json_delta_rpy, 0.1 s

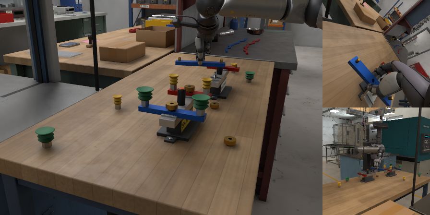R 418 -452 1002, 1 0 -100, 13 -99 0, 19, tips 12 25 104, 20 56 105, 5 56 104, -8 35 47. Base. Camera 288 456 1204, 25 -90 -37, -96 -27 2

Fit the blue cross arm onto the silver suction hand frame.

{"arm": {"position": {"x": -8.7, "y": -1.6, "z": -1.0}, "rotation": {"roll": 0.0, "pitch": 0.1, "yaw": -2.8}, "grip": 0.05}}
